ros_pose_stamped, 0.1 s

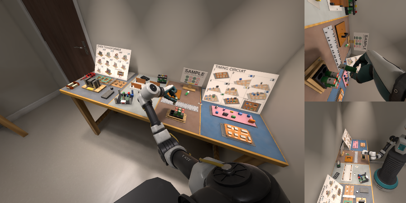R 467 -451 132, -50 -63 -59, 71 -69 13, 5, tips 16 32 124, 15 61 125, 7 45 64, -10 42 57, -22 42 52. Base. Head -30 38. Camera 107 -47 566, 63 -39 -67, -50 -87 4
pose: {position: {x: 0.4672, y: -0.4511, z: 0.1315}, orientation: {x: 0.833, y: 0.319, z: -0.389, w: 0.229}}
gripper: {position: 0.0054}
thumb: {thumb_x: 0.0158, thumb_y: 0.0324, thumb_z: 0.1242}
index: {index_x: 0.0154, index_y: 0.0610, index_z: 0.1253}
middle: {middle_x: 0.0068, middle_y: 0.0446, middle_z: 0.0637}
ring: {ring_x: -0.0103, ring_y: 0.0417, ring_z: 0.0569}
little: {little_x: -0.0219, little_y: 0.0417, little_z: 0.0517}
base: {forward: 0.0000, left: 0.0000, turn_left: 0.000}
head: {pan: -0.523, tilt: 0.664}

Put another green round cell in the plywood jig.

pose: {position: {x: 0.4651, y: -0.4361, z: 0.1257}, orientation: {x: 0.792, y: 0.372, z: -0.428, w: 0.227}}
gripper: {position: 0.0000}
thumb: {thumb_x: 0.0153, thumb_y: 0.0397, thumb_z: 0.1222}
index: {index_x: 0.0162, index_y: 0.0544, index_z: 0.1234}
middle: {middle_x: 0.0068, middle_y: 0.0447, middle_z: 0.0637}
ring: {ring_x: -0.0105, ring_y: 0.0419, ring_z: 0.0568}
little: {little_x: -0.0212, little_y: 0.0409, little_z: 0.0522}
base: {forward: 0.0001, left: -0.0001, turn_left: 0.000}
head: {pan: -0.522, tilt: 0.664}
